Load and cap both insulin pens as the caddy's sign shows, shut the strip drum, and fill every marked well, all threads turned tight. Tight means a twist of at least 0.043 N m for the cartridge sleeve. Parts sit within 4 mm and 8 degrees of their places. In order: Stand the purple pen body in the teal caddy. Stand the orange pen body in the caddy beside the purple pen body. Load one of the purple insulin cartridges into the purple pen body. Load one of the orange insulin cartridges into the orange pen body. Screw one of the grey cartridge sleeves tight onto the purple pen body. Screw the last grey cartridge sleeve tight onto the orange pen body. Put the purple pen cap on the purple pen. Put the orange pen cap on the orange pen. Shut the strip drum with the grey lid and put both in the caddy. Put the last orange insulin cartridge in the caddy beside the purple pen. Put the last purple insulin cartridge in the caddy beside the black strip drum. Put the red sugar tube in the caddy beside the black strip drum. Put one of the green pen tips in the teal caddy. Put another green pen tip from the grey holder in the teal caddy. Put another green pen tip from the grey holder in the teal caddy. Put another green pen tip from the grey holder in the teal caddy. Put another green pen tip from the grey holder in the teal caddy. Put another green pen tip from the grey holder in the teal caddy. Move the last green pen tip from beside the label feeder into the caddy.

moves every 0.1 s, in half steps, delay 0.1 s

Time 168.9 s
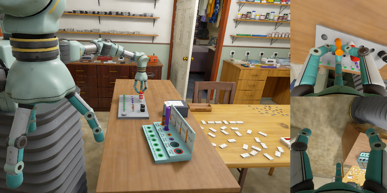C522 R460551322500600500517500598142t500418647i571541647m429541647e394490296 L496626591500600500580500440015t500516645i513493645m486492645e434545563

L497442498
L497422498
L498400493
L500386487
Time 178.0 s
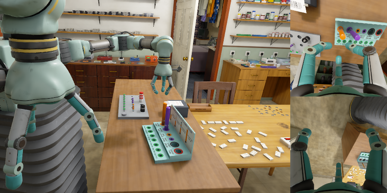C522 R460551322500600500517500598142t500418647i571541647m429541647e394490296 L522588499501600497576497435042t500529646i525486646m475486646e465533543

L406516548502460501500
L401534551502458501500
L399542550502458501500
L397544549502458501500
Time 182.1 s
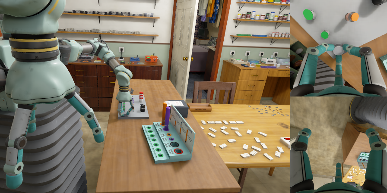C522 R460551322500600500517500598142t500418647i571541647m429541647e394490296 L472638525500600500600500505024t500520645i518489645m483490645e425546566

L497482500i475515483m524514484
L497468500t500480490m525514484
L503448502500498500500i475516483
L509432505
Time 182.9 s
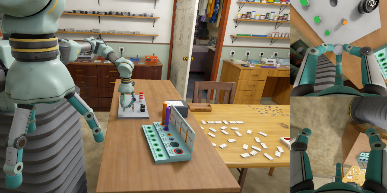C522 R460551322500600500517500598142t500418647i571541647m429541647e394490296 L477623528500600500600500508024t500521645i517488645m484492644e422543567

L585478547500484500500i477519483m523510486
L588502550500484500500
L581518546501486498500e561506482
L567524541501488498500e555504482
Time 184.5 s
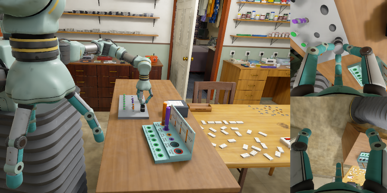C522 R460551322500600500517500598142t500418647i571541647m429541647e394490296 L501625541500600500598500522024t500521645i519491645m485490644e436545562

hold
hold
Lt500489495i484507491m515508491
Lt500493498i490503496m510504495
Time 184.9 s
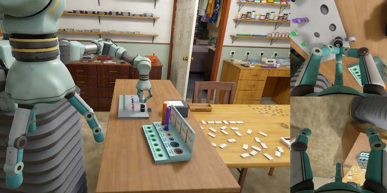C522 R460551322500600500517500598142t500418647i571541647m429541647e394490296 L501625541500600500598500522000t500509639i506500638m495498639e436545562

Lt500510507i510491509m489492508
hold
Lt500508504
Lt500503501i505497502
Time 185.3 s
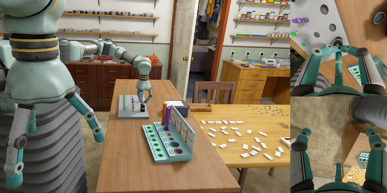C522 R460551322500600500517500598142t500418647i571541647m429541647e394490296 L501625541500600500598500522012t500515645i512494645m489493645e436545562

hold
Lt500501500
Lt500503500i503498500m497499500
L499490502501500498500t500512500i510494500m490495500
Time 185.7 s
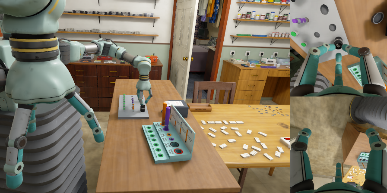C522 R460551322500600500517500598142t500418647i571541647m429541647e394490296 L501625541500600500598500522022t500519646i517490647m483490647e436545562

L503480505502498497500t500519500i516490500m483491500
L510470510505496494500t500524500i521488500m478487500
L518464516507494491500t500526500i524486500m476486500
L527462527510492485500t500521500i520489500m481488500
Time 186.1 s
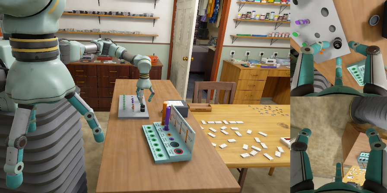C522 R460551322500600500517500598142t500418647i571541647m429541647e394490296 L502622542502600502597497523064t500541647i534480647m466480647e436544563

L535464536513488480500
L546474545516486477500
L551484548518484474500
L557498550520484472500
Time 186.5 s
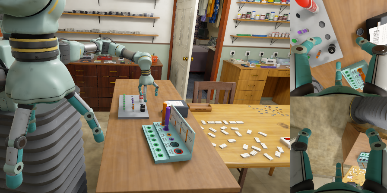C522 R460551322500600500517500598142t500418647i571541647m429541647e394490296 L510617550515598511594482530099t500558647i550471647m451471647e435544563

L555510549521482471500
L555524546520482472500
L554532541518484474500
L548534533517486478500
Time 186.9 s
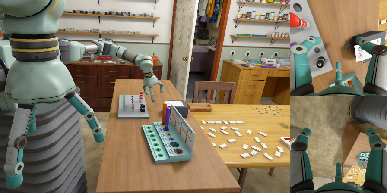C522 R460551322500600500517500598142t500418647i571541647m429541647e394490296 L519619558528593523587465536099t500558647i550471647m450471647e437545562

L540532524515490481500
L530528514511492486500
L521522509507494491500
L510512503
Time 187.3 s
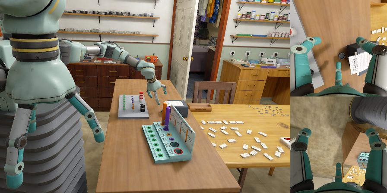C522 R460551322500600500517500598142t500418647i571541647m429541647e394490296 L527625562535588533580454538099t500558647i550471647m450471647e442548560

L503504502501498496500
hold
hold
L497496498
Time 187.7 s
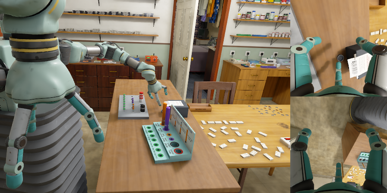C522 R460551322500600500517500598142t500418647i571541647m429541647e394490296 L528627563537587534579452538099t500558647i550471647m450471647e443549559

hold
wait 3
L506506499502502501500t500507500i506496500m493497500
L514516498t500516500i513492500m486493500
L521526496t500518500i516491500m484491500
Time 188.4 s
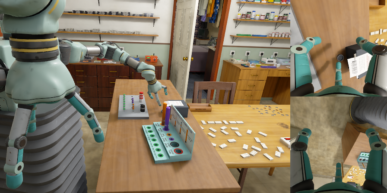C522 R460551322500600500517500598142t500418647i571541647m429541647e394490296 L529627563537587534579452538107t500561647i553469647m447469647e444550558

L525528497
L522526497
L517524498t500502500
L508522499
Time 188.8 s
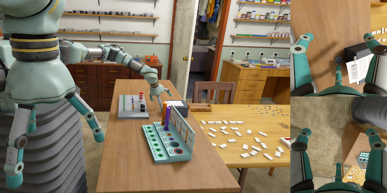C522 R460551322500600500517500598142t500418647i571541647m429541647e394490296 L533632562536587534579452537138t500577647i567462647m433462647e448552556

L503518500
L500514500
L498508499
L498504499
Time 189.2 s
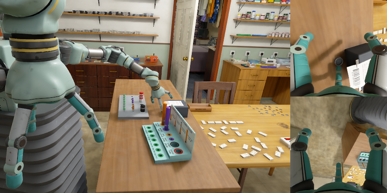C522 R460551322500600500517500598142t500418647i571541647m429541647e394490296 L534636562537587534579452538139t500578647i567461647m433461647e450554554

hold
L495504503m499499499
L491504508
L483502515m498498499
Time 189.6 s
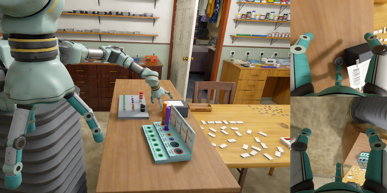C522 R460551322500600500517500598142t500418647i571541647m429541647e394490296 L534636562537587533579452538139t500578647i567461647m433463647e449554554

L475502519
L469500524
L464500525m503497501
L466500527m504496501
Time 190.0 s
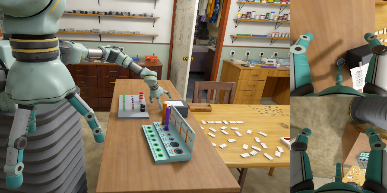C522 R460551322500600500517500598142t500418647i571541647m429541647e394490296 L531636565537587533579452538141t500578647i567461647m429463646e447554556

L467500525m505496501
L470502522m506497501
L474502520m506497501
L479502517m506497501
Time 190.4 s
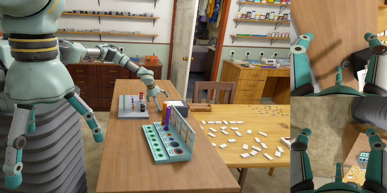C522 R460551322500600500517500598142t500418647i571541647m429541647e394490296 L526636569537587533579452538141t500578647i567461647m430461646e442552559

L484502510m506497501
L491500505
L496498502m506497501
L500492500
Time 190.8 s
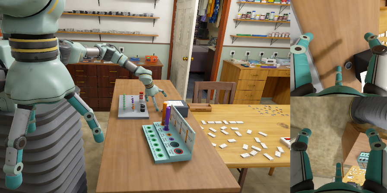C522 R460551322500600500517500598142t500418647i571541647m429541647e394490296 L524636570537587533579452538140t500578647i567461647m432461646e441552560

L500484500
L498474499
L498466499t500496500i497501500m503504501
L499470494498498503500t500488500i490505500m508509500
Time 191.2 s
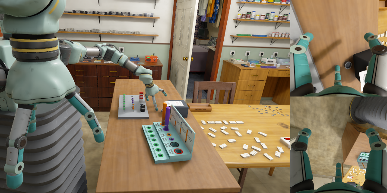C522 R460551322500600500517500598142t500418647i571541647m429541647e394490296 L524634571536587534579452538138t500578647i567462647m437458647e440551560

L500478490492496507500i490505500m507509500e515488494
L501488483487494513500t500491499i491505499m507507499
L502492478482492516500t500494499i491505499m508506499
L503496474477490523500t500495500i491506500m509506500
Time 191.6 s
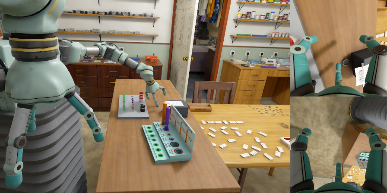C522 R460551322500600500517500598142t500418647i571541647m429541647e394490296 L525631569532590530580458542112t500565646i555468647m446468647e443549559

L504498470472488526500t500494500i490506500m510506500
L505502465468486528500t500493500i489506500m510506500
L504506463468486528500t500492500i490506500m510506500
L503510467472486526500t500492500i490506500m510506500
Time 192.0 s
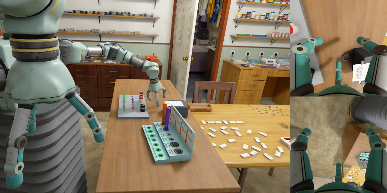C522 R460551322500600500517500598142t500418647i571541647m429541647e394490296 L525631564518597519582475552092t500558646i545474647m456475647e448550556

L502512471475490521500t500492500i490506500m510506500
L502512478482492516500t500492500i490506500m511506500
L500510484486494512500t500488500i490506500m510506500
L497506490t500488500i496503500m505503500
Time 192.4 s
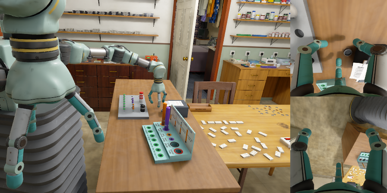C522 R460551322500600500517500598142t500418647i571541647m429541647e394490296 L526634559503600504580495560067t500548646i533481647m468481647e457552549

L497502495t500488500i496503500m504502500
Lt500492500i499500500m501500500
L498496499500500500500t500495499i490505497m510506497
Lt500498500i498501500m501500500
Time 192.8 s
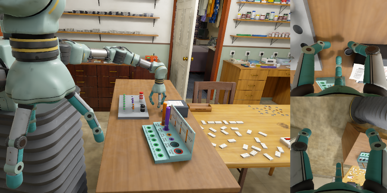C522 R460551322500600500517500598142t500418647i571541647m429541647e394490296 L526635557500600500579500561048t500534646i528484647m474485647e459553547

Lt500496499i495503498m505503498
Lt500498500i503499501m496498501
Lt500497499i496502499m503502499
Lt500492498i490506497m509505497
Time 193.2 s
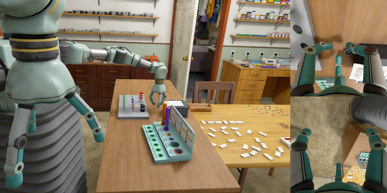C522 R460551322500600500517500598142t500418647i571541647m429541647e394490296 L526635557500600500579500561040t500530646i523487646m477487646e459553547

Lt500500501i499500500m500500501
Li505497502m494497502
hold
hold
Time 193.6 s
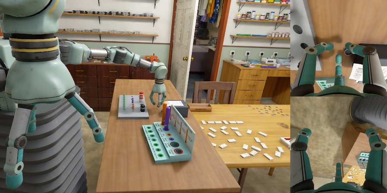C522 R460551322500600500517500598142t500418647i571541647m429541647e394490296 L526635557500600500579500561040t500529646i523486646m476486647e459553547

Lm498499500
Lt500504500i504498500m496498500
L497494500502502497500t500512500i511494500m490494500
L498490503505504494500t500519500i518490500m483490500
L501486506509508489500t500524500i522487500m478487500
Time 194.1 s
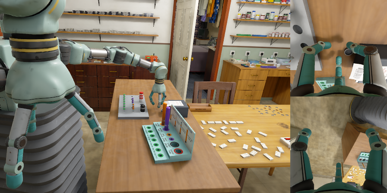C522 R460551322500600500517500598142t500418647i571541647m429541647e394490296 L526635558501600501580499561056t500537647i531482647m469482647e458553548

L502482507512512484500t500526500i524486500m476486500
L504480511516516480500t500526500i524486500m476486500
L504478514520518475500t500518500i519489499m481489499
L506480515521518473500t500511500
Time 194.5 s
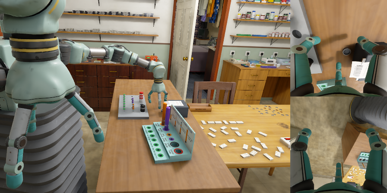C522 R460551322500600500517500598142t500418647i571541647m429541647e394490296 L527633559509599507583489555114t500565647i556468648m444468648e455551551

L507484513522520472500t500507499
L509488515522520472500
L510492513521520473500
L508494512519518477500t500499500
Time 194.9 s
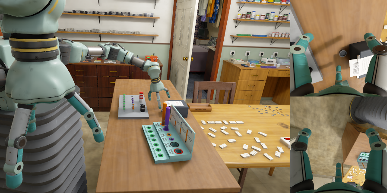C522 R460551322500600500517500598142t500418647i571541647m429541647e394490296 L529630563528594519585467541139t500579646i567462646m433462647e446550557

L507496508516516480500t500499500
L505498507514512483500
L503500505510508487500
L509504502
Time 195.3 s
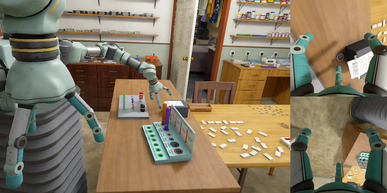C522 R460551322500600500517500598142t500418647i571541647m429541647e394490296 L531630564541588524583453529139t500578646i567462646m433462647e442550559

L513508500502502497500
L520512498
L517514498
L514512498
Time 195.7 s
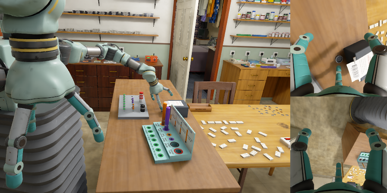C522 R460551322500600500517500598142t500418647i571541647m429541647e394490296 L534632565543587525583451527139t500578646i567462646m433462647e445552557

L507508498
L503502500
hold
hold
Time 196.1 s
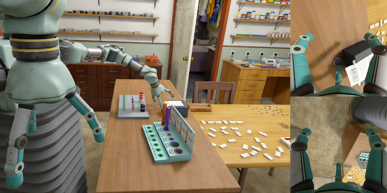C522 R460551322500600500517500598142t500418647i571541647m429541647e394490296 L536634565543587525583451528139t500578646i567462646m433462647e447553556

hold
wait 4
L499496502
L498496506
L500496510
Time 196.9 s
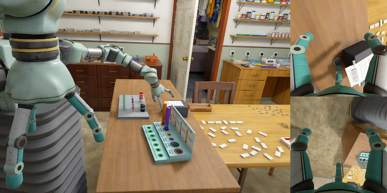C522 R460551322500600500517500598142t500418647i571541647m429541647e394490296 L536634565543587525583451528139t500578646i567462646m433462647e447553556

L500496513
L502496514498500499500
L500496513
L500496513
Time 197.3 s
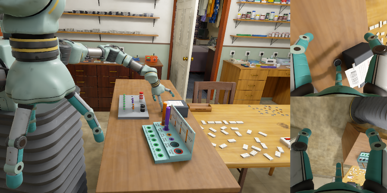C522 R460551322500600500517500598142t500418647i571541647m429541647e394490296 L537634567543587525583451528139t500578646i567462646m433461647e447553556

L500496513
L500500510
L499506504
L497510500
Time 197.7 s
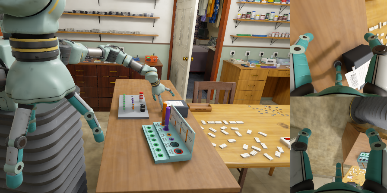C522 R460551322500600500517500598142t500418647i571541647m429541647e394490296 L537634570543587525583451528139t500578646i567462646m433461647e447553556

L498510499
L498510499
L498506499
L496496499
